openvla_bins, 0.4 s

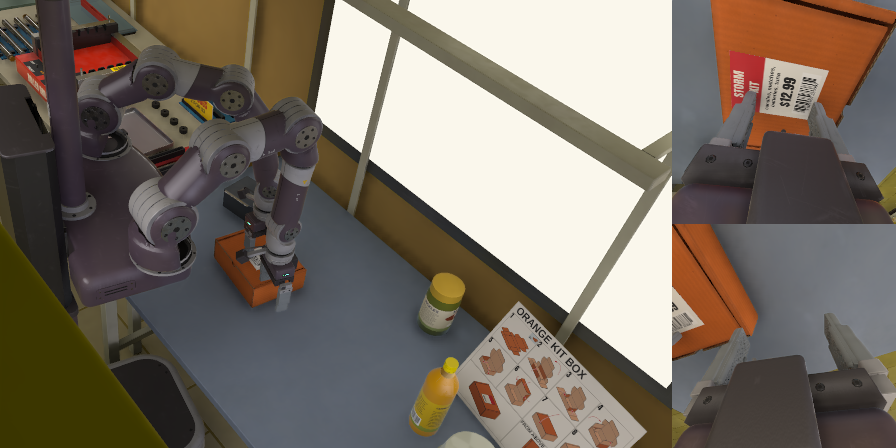R -154 165 1666, -16 73 66, 43 65 -62, 94. L -200 64 1813, -17 74 65, -80 29 -53, 66. Base. Camera 1358, 17 -74 -65

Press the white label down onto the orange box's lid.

154 128 111 128 128 128 255 110 85 121 128 129 129 228 128 128 128
